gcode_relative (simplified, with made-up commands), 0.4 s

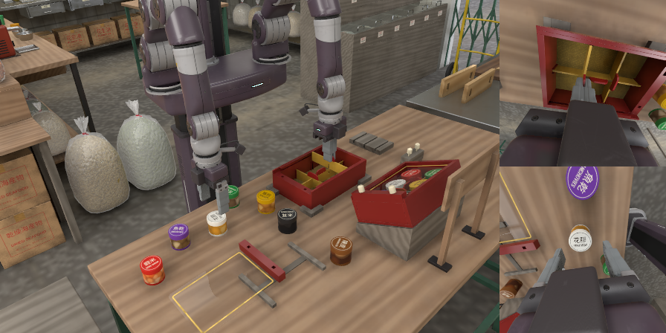R 389 -233 93, 0 0 -100, -99 -14 0, 74. L 385 164 86, 1 1 -100, 14 -99 -1, 3. Base. Camera 1206 -576 731, -74 42 -52, 52 85 -7

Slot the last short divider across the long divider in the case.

T1 G91 G1 X1.7 Y0.7 Z-0.6 A-0.1 B0.1 C0.0 S74.0
T2 G91 G1 X5.3 Y1.0 Z18.9 A0.2 B-0.1 C-0.1 S0.0
